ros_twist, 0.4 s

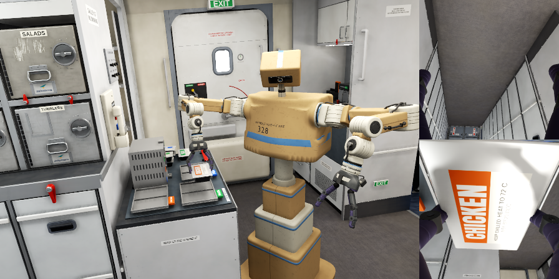R 395 -249 138, 21 24 -95, -76 65 0, 85, tips 0 -52 146, 0 49 147. L 447 423 151, 37 -17 -91, 42 91 0, 126, tips 0 75 146, 0 -74 147. Base. Camera 1343 714 713, -70 -65 -30, -66 74 -8

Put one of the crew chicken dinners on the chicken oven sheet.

right_twist: {linear: {x: -0.001, y: 0.003, z: 0.001}, angular: {x: 0.00, y: 0.00, z: 0.00}}
right_gripper: {position: 0.070}
right_thumb: {thumb_x: 0.000, thumb_y: 0.000, thumb_z: 0.000}
right_index: {index_x: 0.000, index_y: 0.000, index_z: 0.000}
left_twist: {linear: {x: -0.001, y: 0.003, z: -0.001}, angular: {x: -0.01, y: 0.00, z: 0.00}}
left_gripper: {position: 0.126}
left_thumb: {thumb_x: 0.000, thumb_y: 0.000, thumb_z: 0.000}
left_index: {index_x: 0.000, index_y: 0.000, index_z: 0.000}
cmd_vel: {linear: {x: 0.088, y: 0.164}, angular: {z: 0.256}}
